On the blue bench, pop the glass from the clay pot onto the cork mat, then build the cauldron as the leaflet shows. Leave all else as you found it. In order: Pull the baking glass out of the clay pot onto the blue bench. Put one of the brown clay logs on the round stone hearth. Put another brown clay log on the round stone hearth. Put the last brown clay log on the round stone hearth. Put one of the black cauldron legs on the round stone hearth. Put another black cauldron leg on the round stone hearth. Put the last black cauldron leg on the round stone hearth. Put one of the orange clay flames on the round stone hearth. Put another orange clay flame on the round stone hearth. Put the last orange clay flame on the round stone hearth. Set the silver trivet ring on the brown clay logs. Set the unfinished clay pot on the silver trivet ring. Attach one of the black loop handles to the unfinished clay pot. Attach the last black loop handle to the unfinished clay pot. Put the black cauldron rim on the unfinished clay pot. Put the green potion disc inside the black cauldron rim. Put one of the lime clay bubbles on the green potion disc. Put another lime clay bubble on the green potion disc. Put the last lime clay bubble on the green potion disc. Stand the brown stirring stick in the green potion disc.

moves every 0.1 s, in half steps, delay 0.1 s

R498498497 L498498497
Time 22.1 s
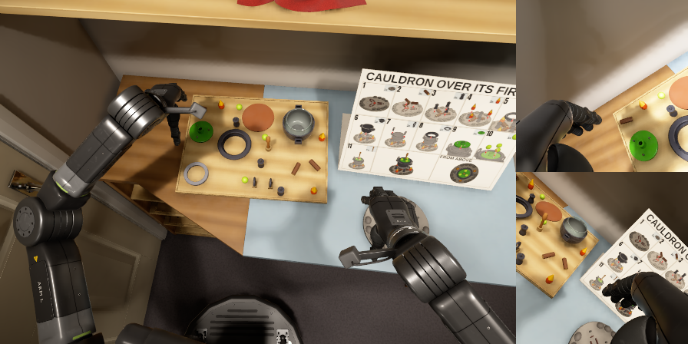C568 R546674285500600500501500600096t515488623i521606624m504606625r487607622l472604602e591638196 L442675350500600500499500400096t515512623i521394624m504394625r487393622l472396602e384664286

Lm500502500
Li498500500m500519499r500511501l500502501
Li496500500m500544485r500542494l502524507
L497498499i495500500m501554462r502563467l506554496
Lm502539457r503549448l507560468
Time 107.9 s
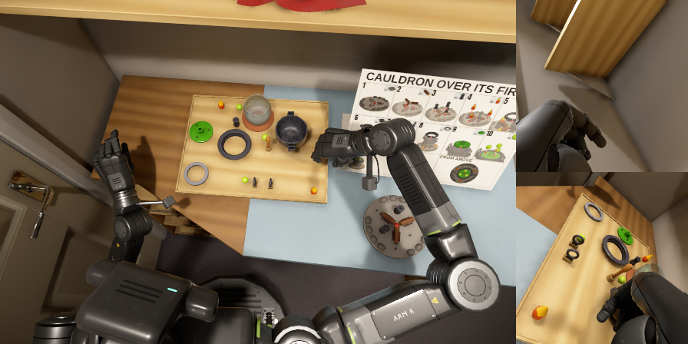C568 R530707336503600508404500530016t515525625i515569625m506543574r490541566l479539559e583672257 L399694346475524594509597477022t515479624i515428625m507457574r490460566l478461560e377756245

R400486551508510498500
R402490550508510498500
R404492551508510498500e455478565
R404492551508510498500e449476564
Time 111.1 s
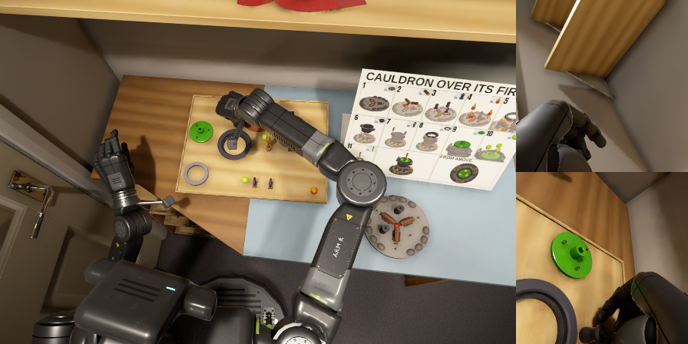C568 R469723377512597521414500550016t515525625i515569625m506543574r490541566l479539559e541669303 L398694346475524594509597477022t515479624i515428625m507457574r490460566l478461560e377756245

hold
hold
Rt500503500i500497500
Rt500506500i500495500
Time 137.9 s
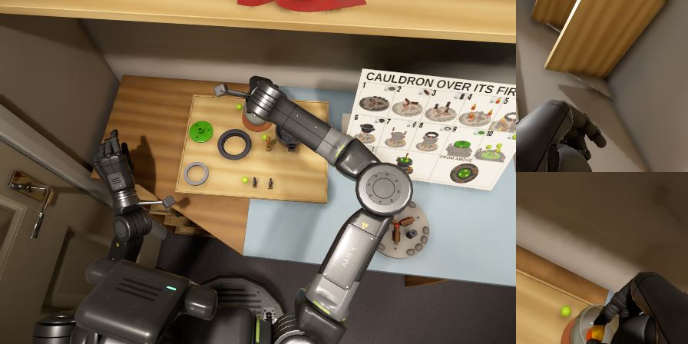C568 R484704376476597504513499599005t515532624i516559626m506545563r490543556l478542551e547652295 L399694346475524594509597477022t515479624i515428625m507457574r490460566l478461560e377756245

R590504436
R591506434
R589502435
R587502434e569518419
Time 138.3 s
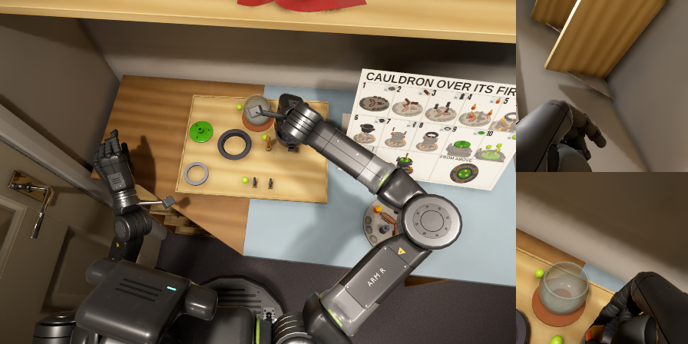C568 R506705361476597504514500599005t515532624i516559626m506545563r490543556l478542551e569656277 L399694346475524594509597477022t515479624i515428625m507457574r490460566l478461560e377756245

R585502430
R582502430
R582504430
R582502430
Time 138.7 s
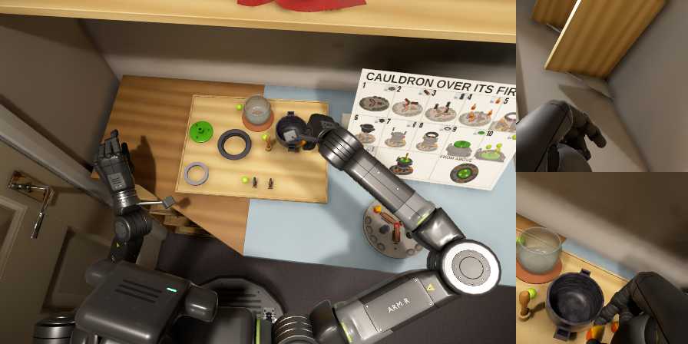C568 R522706348476597504513500599005t515532624i516559626m506545563r490543556l478542551e579661263 L399694346475524594509597477022t515479624i515428625m507457574r490460566l478461560e377756245

R583502431
R586502432
R588502436
R589502442
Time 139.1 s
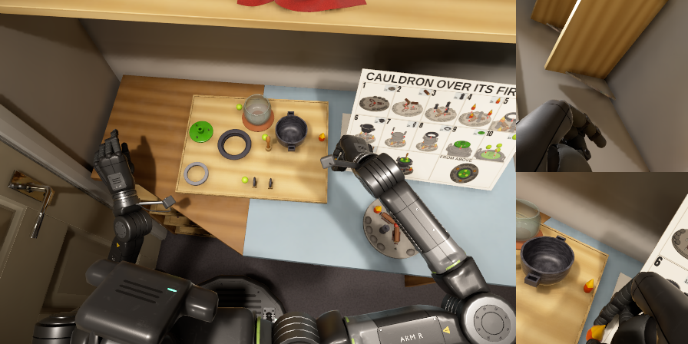C568 R543707331476597504513500599005t515532624i516559626m506545563r490543556l478542551e588674237 L399694346475524594509597477022t515479624i515428625m507457574r490460566l478461560e377756245

R591502450
R597502451e497550428
R596502454500500500500e495548439
R596504454e492542447
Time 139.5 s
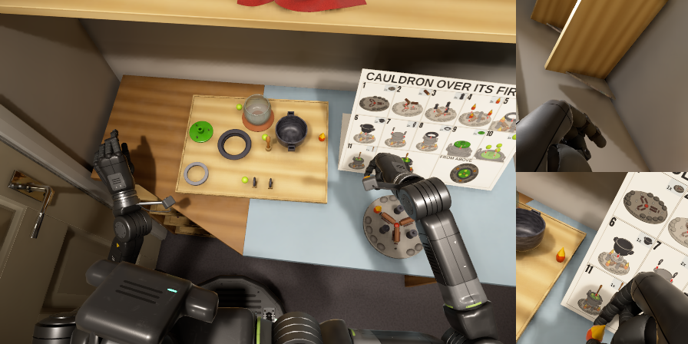C568 R561708322476597504513500599005t515532624i516559626m506545563r490543556l478542551e589682225 L399694346475524594509597477022t515479624i515428625m507457574r490460566l478461560e377756245

R595504452e490538455
R596504449
R590506448
R585516447
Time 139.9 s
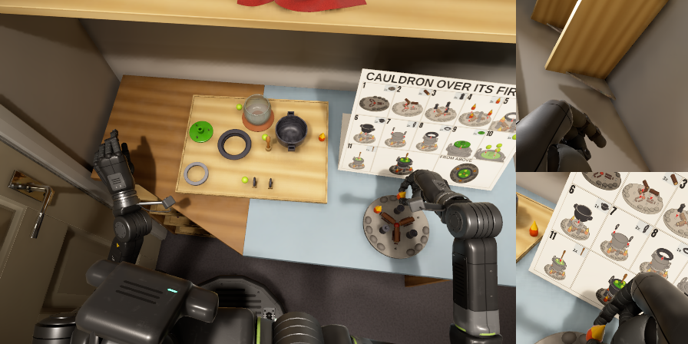C568 R581709311476597504513499599005t515532624i516559626m506545563r490543556l478542551e587691214 L399694346475524594509597477022t515479624i515428625m507457574r490460566l478461560e377756245

R566534455
R541548472e489524476
R522548485
R509534495
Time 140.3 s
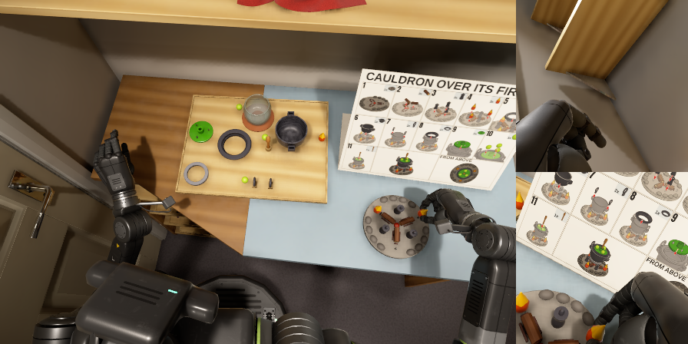C568 R594719303476597504513500599005t515532624i516559626m506545563r490543556l478542551e584697207 L399694346475524594509597477022t515479624i515428625m507457574r490460566l478461560e377756245

R500516500
hold
hold
R498498501
hold
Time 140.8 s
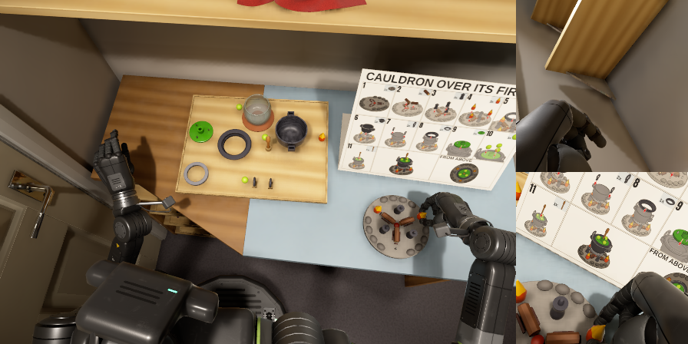C568 R594721303476597504513500599005t515532624i516559626m506545563r490543556l478542551e583697206 L399694346475524594509597477022t515479624i515428625m507457574r490460566l478461560e377756245

hold
R497498502
R495498503
hold
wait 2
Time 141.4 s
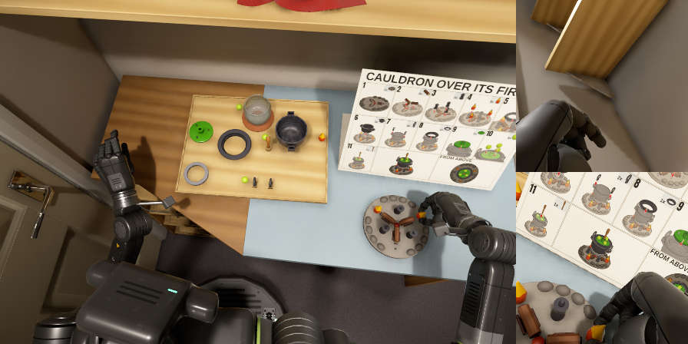C568 R594721303476597504513500599005t515532624i516559626m506545563r490543556l478542551e583697206 L399694346475524594509597477022t515479624i515428625m507457574r490460566l478461560e377756245

hold
R497502499
R497506499
R498508501
R498506501
R498506501
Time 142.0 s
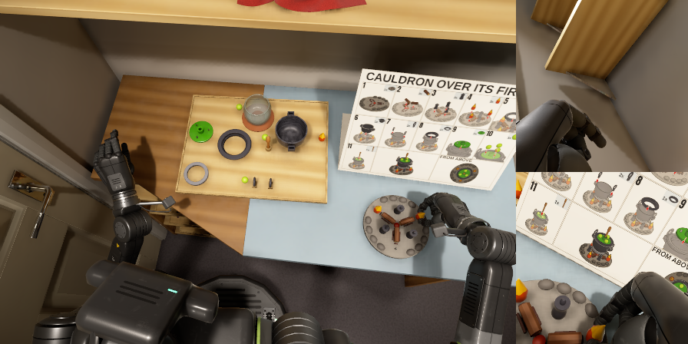C568 R594723303476597504513500599005t515532624i516559626m506545563r490543556l478542551e583697206 L399694346475524594509597477022t515479624i515428625m507457574r490460566l478461560e377756245

R497506499
R497506499
Rt501507498i501493498
R498500501t500501500i500499500
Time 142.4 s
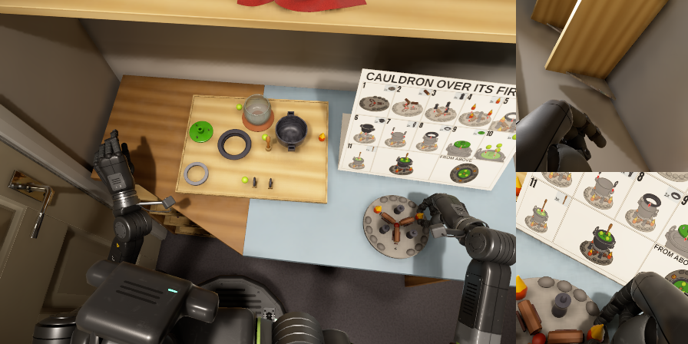C568 R594724303476597504513500599005t515532624i516559626m506545563r490543556l478542551e583697205 L399694346475524594509597477022t515479624i515428625m507457574r490460566l478461560e377756245

Rt500499500i500501500
Rt500498500i500501500
Rt501498500i500502500
Rt501497500i500502500
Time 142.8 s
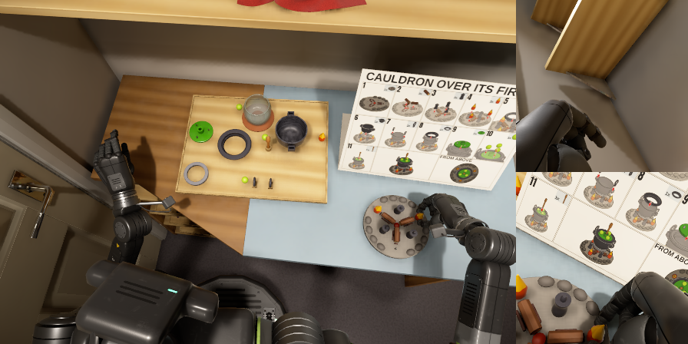C568 R594724303476597504513500599009t515530624i516561626m506545562r490543556l478542551e583697205 L399694346475524594509597477022t515479624i515428625m507457574r490460566l478461560e377756245

Rt500493500i499509499m500500502r500498502l500499501
Rt500495500m500499507r500498506l501498505
Rm500499505l500499503
Ri500502500m500499507l501498504
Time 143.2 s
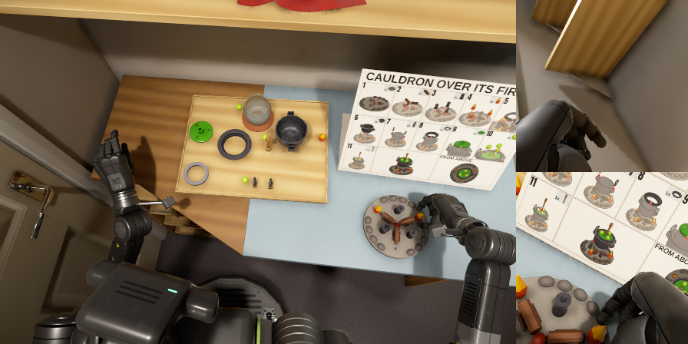C568 R594724303476597504513500599018t515524624i515569625m506544567r490540560l478540554e583697205 L399694346475524594509597477022t515479624i515428625m507457574r490460566l478461560e377756245

Rr500500502l501498503
Rm500500505r500500502
Rm500500502r500500502l500500502
Rm500500502r500500502
